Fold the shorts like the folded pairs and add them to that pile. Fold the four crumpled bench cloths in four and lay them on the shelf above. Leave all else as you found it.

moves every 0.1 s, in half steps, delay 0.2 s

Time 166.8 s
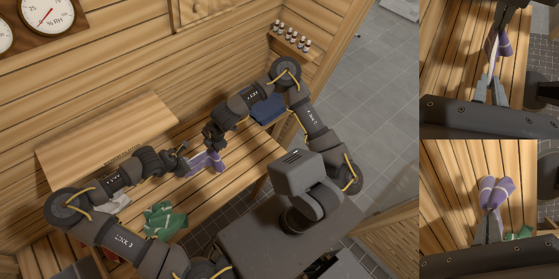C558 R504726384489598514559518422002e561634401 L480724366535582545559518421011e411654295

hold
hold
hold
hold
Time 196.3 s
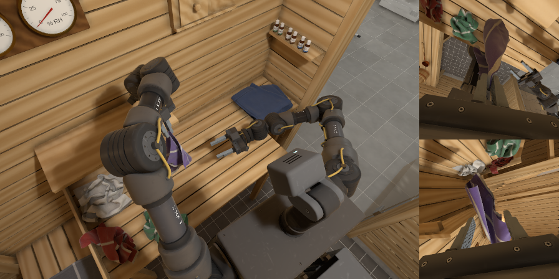C558 R507724380409518462539500408057e631694414 L466671366526595483559498580010e461603311

R497480499499504503500 L493498495497460495500
R497480499499502503500 L491498496497462495500e451512473
R497482499499502503500 L492498497497460495500e453514470
R497482499499502503504 L493498499497462495500
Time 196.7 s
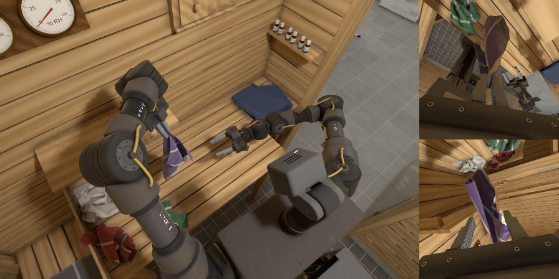C558 R507720380408516463537500407057e632694414 L465670365533594488536499593010e451605306

R497480499499502503500 L494498496497462495500
R496478497499502503507 L494498496500462496500e446522464
R496478497499502503500 L492498497502460495500
R496480496499500503503 L491496496504460494500
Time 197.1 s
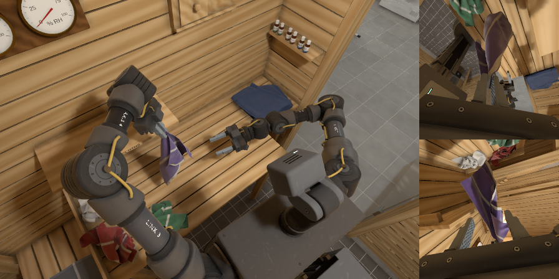C558 R506716380408515465536500407061e632693414 L463670364538592496510500599010e442608300

R496480496499500503500 L493496495502460495500
R496480496499502503503 L494496496502462495500
R496480496499502503500 L495498498502462495500
R496480496499502503503 L495498498502462495500
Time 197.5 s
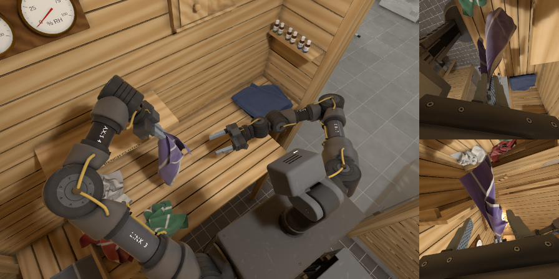C558 R505712379407513465535500406067e631692415 L462669364541591509483498598009e431614292

R493478495 L494498496502460495500
R493478495499502503504 L491498496504460494500
R493478495 L491498496504460494500e473518464
R494480492499502503503 L493498495502462495500
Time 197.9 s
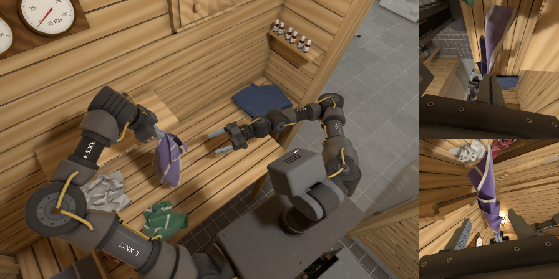C558 R504708378407511466534500406073e631691415 L460669363540589520457499590003e423619286

R494480492 L496496496502462495500
R495482494 L496498496502464495500
L496498497502476495500
R497494499 L497500499501490497500
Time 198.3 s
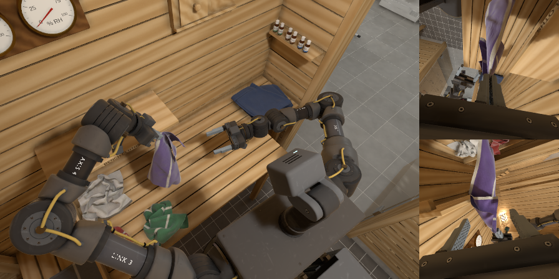C558 R503704377406510467533500406080e629690416 L459669362536587532435499576003e418622280

hold
hold
hold
hold
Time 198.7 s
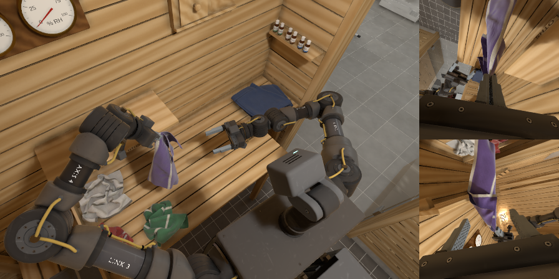C558 R502703376406509467533500406080e628690416 L458669362535586537427500568003e417624277

hold
hold
L502498499
hold
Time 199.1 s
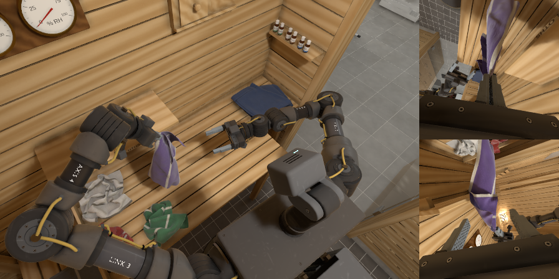C558 R502703377406509467533500406080e628690416 L458669362535586537427500568003e417624277

hold
hold
hold
hold
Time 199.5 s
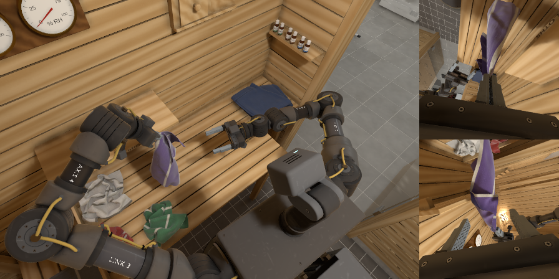C558 R502703377406509467533500406080e628690416 L459669362535586537427500568003e417624277

hold
L500500500
hold
hold
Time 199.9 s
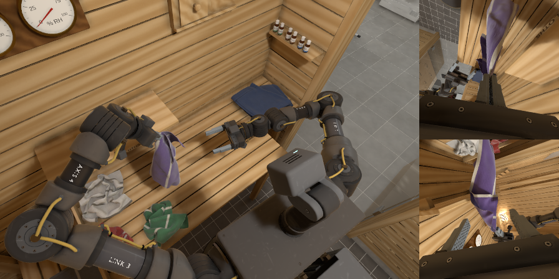C558 R502703377406509467533500406080e628690416 L459669362535586537427500568003e417624277

hold
hold
hold
hold
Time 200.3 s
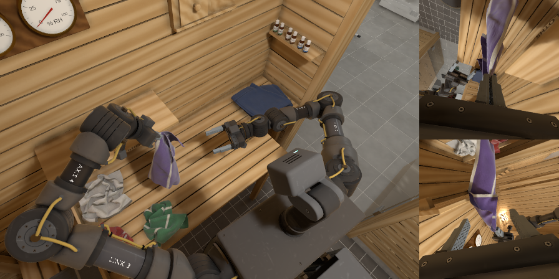C558 R502703377406509467533500406080e628690416 L459669362535586537427500568003e417624277

hold
hold
hold
hold
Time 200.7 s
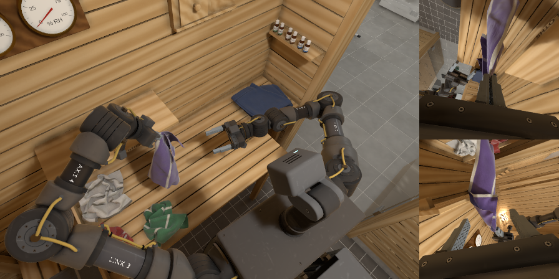C558 R502703377406509467533500406080e628690416 L459669362535586537427500568003e417624277

hold
hold
hold
hold
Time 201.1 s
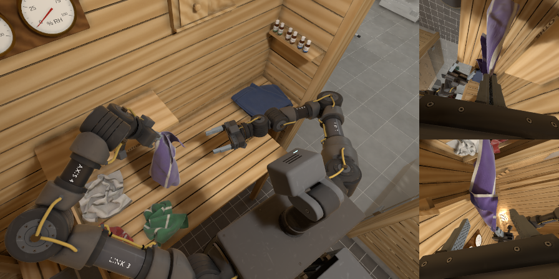C558 R502703377406509467533500406080e628690416 L459669362535586537427500568003e417624277

hold
hold
hold
hold
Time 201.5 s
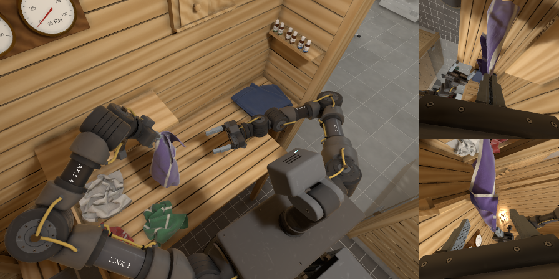C558 R502703377406509467533500406080e628690416 L459669362535586537427500568003e417624277

hold
hold
hold
hold
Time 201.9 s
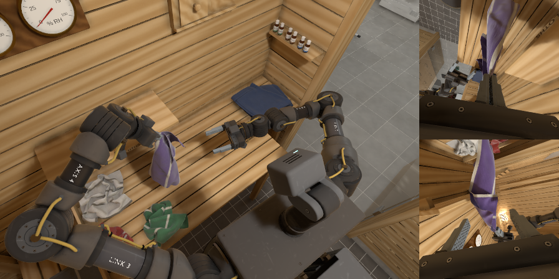C558 R502703377406509467533500406080e628690416 L459669362535586537427500568003e417624277

hold
hold
hold
hold
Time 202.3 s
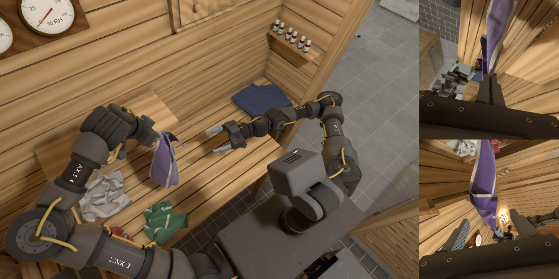C558 R502703377406509467533500406080e628690416 L459669362535586537427500568003e417624277

hold
R487498496507506505504 L500500500500486500500
R474496493515510508508e469508505 L500500500500472500500
R465496488520512508500 L500500500500466500500
R464494491521514507504 L500498500500464500500
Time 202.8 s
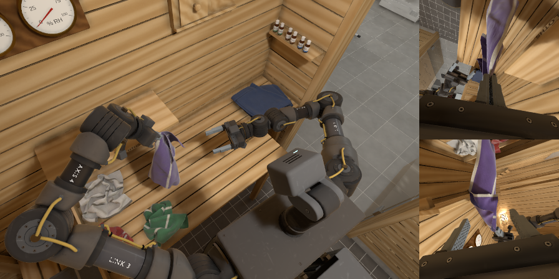C558 R502702377405509469532502405082e628690416 L459669362533586538425500566003e417624277

R465496488522514509500 L500498500500464500500
R466494490522514509504 L500500500500466500500
R467496492522514509500 L503500501500466500500
R467494492520514508504 L502500499500466500500e513480503
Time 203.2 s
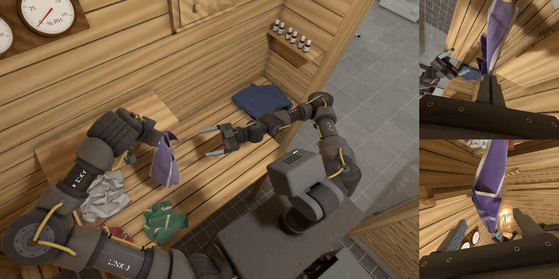C558 R494702375403507478523517404092e620693417 L458668362523586545411500546003e417623276

R466496490520514508500 L500500500500466500500
R466494490521514510504 L500498500500466500500
R466494490522512509500 L499500498500466500500e522474504
R467494492521512507504 L499500498500466500500e529464499
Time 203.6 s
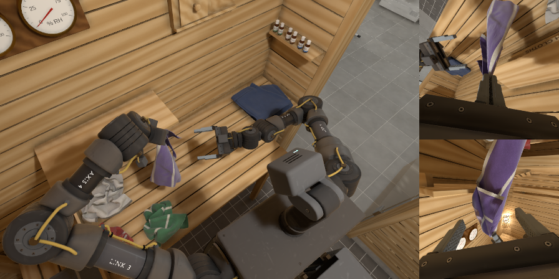C558 R488701373401504488512532406100e610699416 L459669363512586549403500525003e419620277

R469492491521514507500 L501500497500464500500
R470494490520514508500 L501498497500468500500
R480496492 L500498500500478500500
hold
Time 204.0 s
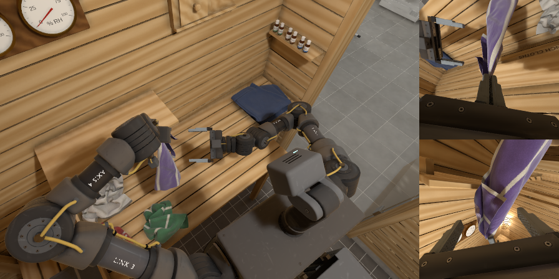C558 R481699371400500497502546411108e601706414 L459669362501586550400500501003e423615277

R498498501501502502500 L500500500
hold
hold
hold
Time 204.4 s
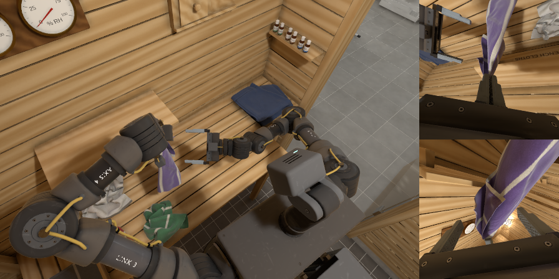C558 R478699370400498501498551414108e597710412 L458668362496586550400500491003e425613279

hold
hold
hold
hold
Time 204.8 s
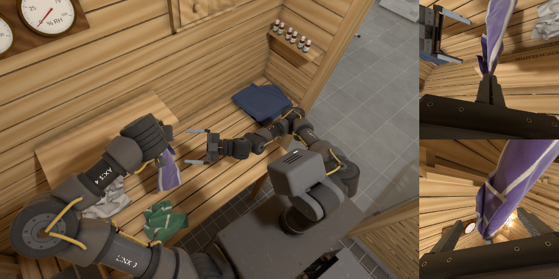C558 R478699370400497502497551414108e597711412 L459668362496586550400500491003e425613278

hold
hold
hold
hold
